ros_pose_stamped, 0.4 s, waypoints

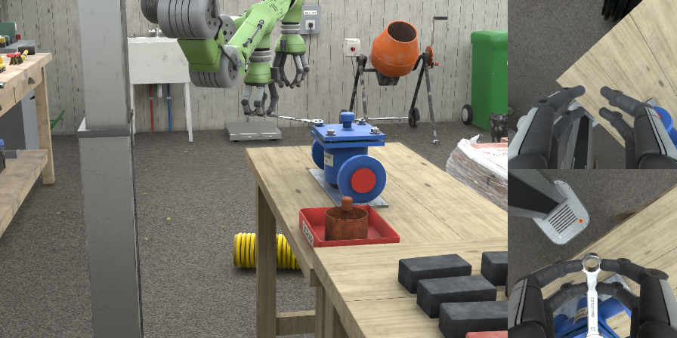R 277 155 968, 1 0 -100, 56 83 0, 19, tips 18 -18 130, 18 17 130, -18 12 130, -18 -14 130. L 410 420 1019, 0 0 -100, 74 -67 0, 22, tips 18 19 147, 18 -19 147, -18 -19 146, -18 19 146. Base. Camera 0 -1634 1315, 14 95 -26, 99 -14 -1
right_pose: {position: {x: 0.2773, y: 0.1553, z: 0.9677}, orientation: {x: 0.295, y: 0.955, z: 0.001, w: 0.004}}
right_gripper: {position: 0.0186}
right_thumb: {thumb_x: 0.0185, thumb_y: -0.0178, thumb_z: 0.1299}
right_index: {index_x: 0.0184, index_y: 0.0168, index_z: 0.1299}
right_middle: {middle_x: -0.0184, middle_y: 0.0118, middle_z: 0.1303}
right_ring: {ring_x: -0.0184, ring_y: -0.0140, ring_z: 0.1300}
left_pose: {position: {x: 0.4099, y: 0.4202, z: 1.0187}, orientation: {x: -0.914, y: -0.405, z: -0.001, w: 0.001}}
left_gripper: {position: 0.0215}
left_thumb: {thumb_x: 0.0182, thumb_y: 0.0188, thumb_z: 0.1465}
left_index: {index_x: 0.0184, index_y: -0.0187, index_z: 0.1469}
left_middle: {middle_x: -0.0184, middle_y: -0.0189, middle_z: 0.1463}
left_ring: {ring_x: -0.0184, ring_y: 0.0186, ring_z: 0.1460}
base: {forward: 0.0000, left: 0.0000, turn_left: 0.000}

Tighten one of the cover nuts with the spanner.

right_pose: {position: {x: 0.2570, y: 0.1623, z: 0.9704}, orientation: {x: 0.293, y: 0.956, z: 0.001, w: 0.004}}
right_gripper: {position: 0.0041}
right_thumb: {thumb_x: 0.0184, thumb_y: -0.0001, thumb_z: 0.1171}
right_index: {index_x: 0.0194, index_y: -0.0086, index_z: 0.1111}
right_middle: {middle_x: -0.0174, middle_y: -0.0096, middle_z: 0.1151}
right_ring: {ring_x: -0.0174, ring_y: 0.0096, ring_z: 0.1149}
left_pose: {position: {x: 0.4085, y: 0.4207, z: 1.0190}, orientation: {x: -0.914, y: -0.405, z: -0.001, w: 0.001}}
left_gripper: {position: 0.0211}
left_thumb: {thumb_x: 0.0185, thumb_y: 0.0183, thumb_z: 0.1467}
left_index: {index_x: 0.0184, index_y: -0.0187, index_z: 0.1465}
left_middle: {middle_x: -0.0184, middle_y: -0.0188, middle_z: 0.1466}
left_ring: {ring_x: -0.0184, ring_y: 0.0187, ring_z: 0.1465}
